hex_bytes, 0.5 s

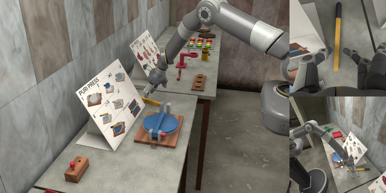R 19 709 1422, -32 90 30, 58 -6 81, 33, tips 0 -30 176, 30 122 159, 0 27 178, -30 122 159. Base. Camera 784, -1 46 89, 100 1 0

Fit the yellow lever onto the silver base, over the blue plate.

7877F4A01800800800EF08008A67FF8007F480A8007658018007F480A800800800
